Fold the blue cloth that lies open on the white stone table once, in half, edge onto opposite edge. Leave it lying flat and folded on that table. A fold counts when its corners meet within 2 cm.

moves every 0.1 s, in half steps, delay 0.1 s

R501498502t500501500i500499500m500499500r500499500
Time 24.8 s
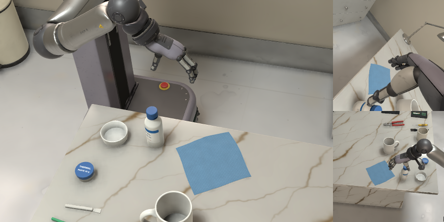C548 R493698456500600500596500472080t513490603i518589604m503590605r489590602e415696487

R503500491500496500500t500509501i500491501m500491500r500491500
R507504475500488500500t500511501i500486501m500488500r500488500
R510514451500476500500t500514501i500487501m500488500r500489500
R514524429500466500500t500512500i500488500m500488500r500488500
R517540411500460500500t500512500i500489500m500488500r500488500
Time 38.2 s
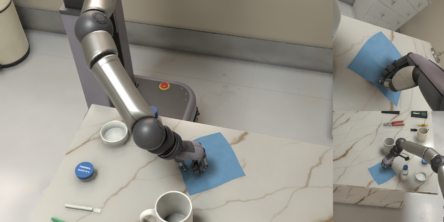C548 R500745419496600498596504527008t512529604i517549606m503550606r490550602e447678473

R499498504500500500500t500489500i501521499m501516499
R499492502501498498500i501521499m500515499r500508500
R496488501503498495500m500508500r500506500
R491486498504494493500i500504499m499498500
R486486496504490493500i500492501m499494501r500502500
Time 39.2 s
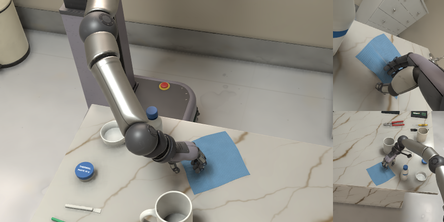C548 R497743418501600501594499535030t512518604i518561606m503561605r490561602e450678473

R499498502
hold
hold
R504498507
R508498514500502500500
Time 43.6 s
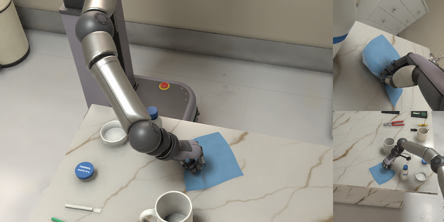C548 R499745420501600500594499533000t513534603i518544604m503542603r490544601e448678473

Rt500498499
Rt500501501i500502501
Rt500503502i500504502
R496508501
Rt501507501
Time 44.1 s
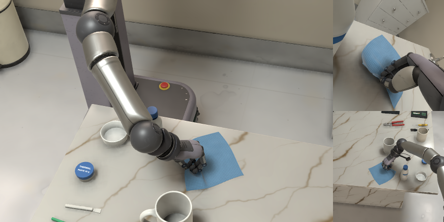C548 R500745421501600500594499533000t512533603i517543604m503542603r490544601e448678473

R499510502501500502500t502507501i500501501
R501506502498500507500
R503500503496498514500
R506494505493498525500t502503499i500499499
R508486506489500533500t501501498
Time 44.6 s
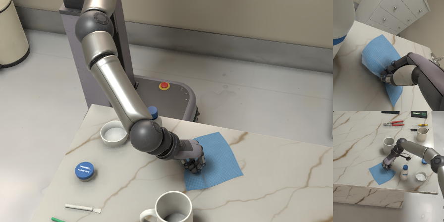C548 R499745421497600499594503533000t513537605i518545605m503542603r490544601e448677473

R508484506487500540500t500499499
R508482506485500540500i500498499
R507486504484500543500t500499500
R507492504484500543500
R507494504484500543500
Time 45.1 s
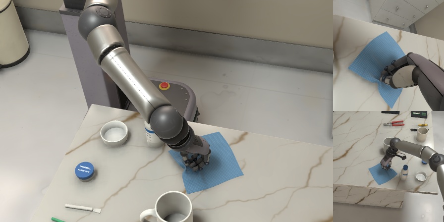C548 R500743421472595490590530532000t513535604i518545605m503542603r490544601e453672473

R507496504484500543500
R507498504485500540500
R508498506485500540500
R508498506486500542500
R508498506484500543500
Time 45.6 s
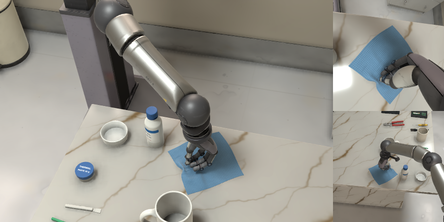C548 R501742421446582481577557528000t513534604i518545604m503542603r490544601e464667474

R507500504484500543500
R507500504486500542500
R507500504486500542500
R508502506485500540500
R506502506486500536500
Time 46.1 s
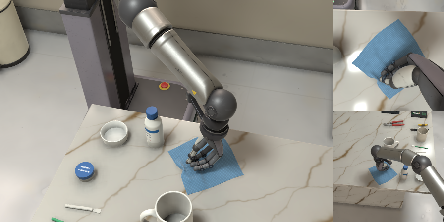C548 R501741421425561474558579521000t513534604i518545604m503542603r490544601e479669478

R506502505488500529500
R503500503493500519500
hold
hold
hold
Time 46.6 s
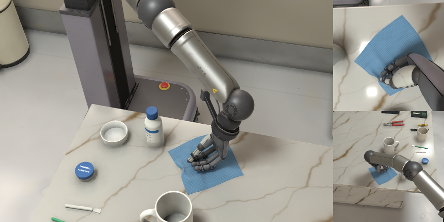C548 R502741421417547471545588516000t513534604i518545604m503542603r490544601e485672480

hold
R499494502502500493500t500494500i500505501m500508503r500507501
R496488501506498486500t500486500i500512500m500515502r500511501
R492482500509498474500t500486500i500514501m500515502
R489478497510498465500m500510500r500509501
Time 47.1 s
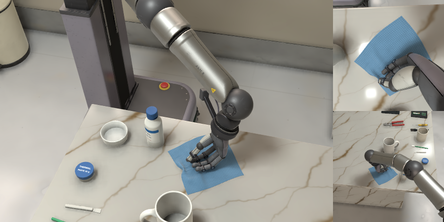C548 R502741421420553471549585518018t513524604i518554605m503554605r489553602e482669479

R489480497513498460500r500506501
R489484497514498458500m500502500
R489488499516500457500r500502500
R489492499516500457500
R489494499516500457500
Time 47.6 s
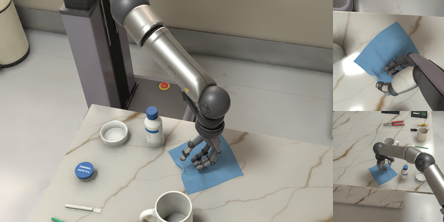C548 R500739421438575477570566526027t513520604i518559606m503559605r489559602e467665475

R489496497514500458500
R487498498514500458500
R487498498514500458500
R487498498516500457500
R487498498516500455500
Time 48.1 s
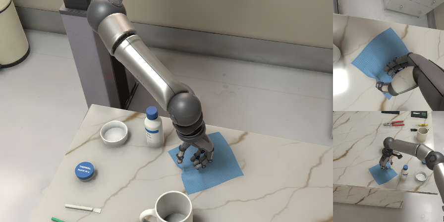C548 R499739420462591486586541532027t513520604i518559606m503559605r489560602e454669473

R487500498516500457500
R487504500514500458500
R489508499514500458500
R489514499514500458500
R489520499513500467500
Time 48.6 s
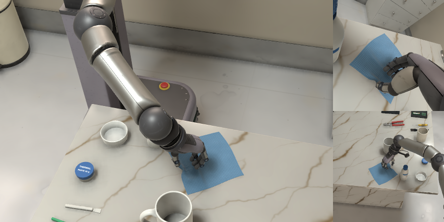C548 R497740420490599496593511535027t513520604i518559606m503559605r489560602e447676473

R491526498509500476500
R496526499504500486500
R498524501
R499516502
hold
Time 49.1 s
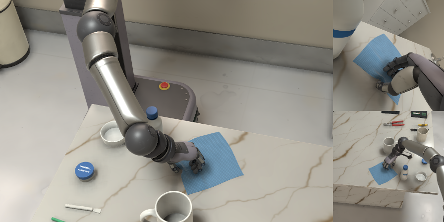C548 R497745419501600500594499535027t513519604i518559605m503559605r489560602e449678473

hold
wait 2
Rt500498500i501494500m500494501r499493501
Rt501509500m500492500r499494501
R499506502t501513500i501494500m500492499r500493501
Ri500494500m500491498r501492499
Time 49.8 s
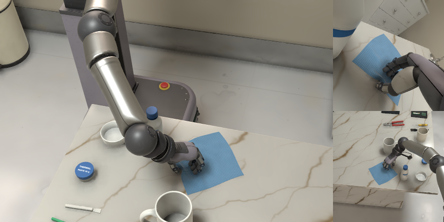C548 R497745419501600500594499535020t513521605i519554606m503553605r489554603e449678473

R501508504500500500500t501510500i499494500m501491498r501493499
Ri499493499m501492498
R501508504i499493498
hold
hold
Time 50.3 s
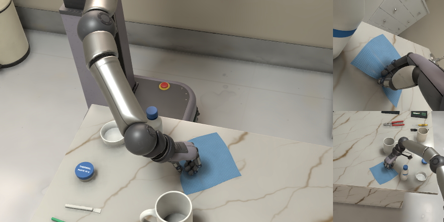C548 R497745419501600500594499535001t513529605i518545604m504542603r490547602e449678473

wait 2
R501504504500500506500
R504500505497500511500
R506494505493500519500
R506490506492500523500
R506484505491500524500t500504499
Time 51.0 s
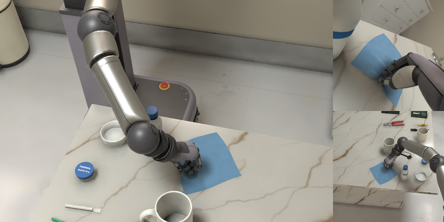C548 R497745419495600498594505535000t514531605i517544604m504542602r490547602e449677473

R504484505492500521500
R503488503
hold
hold
hold
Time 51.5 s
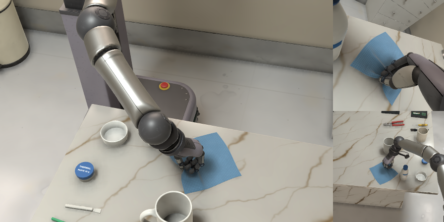C548 R497743419484599494592517534000t513532605i517544604m504542602r490547602e449674473

hold
R501496504496500507500
R501496504495500516500
R504496505489500526500
R506496505486500536500e529480500
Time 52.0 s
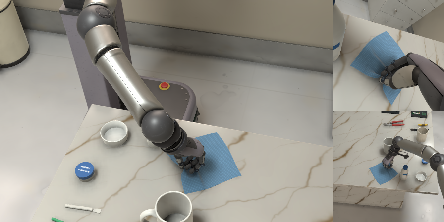C548 R497743419477597492591524534000t513532605i517544604m504542602r490547602e450673473

R508496506483500541500
R508496506484500543500
R508498506484500545500
R508498506484500545500
R508498506484500545500
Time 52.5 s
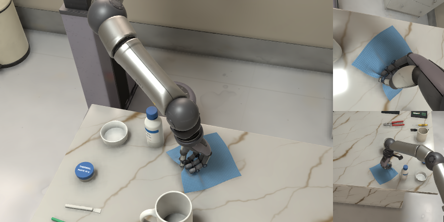C548 R498742420451586482580552530000t513532605i517544604m504542602r490547602e459668474

R508500506482500545500
R508500506482500543500
R508500506482500545500
R507500504484500545500
R507500504484500543500
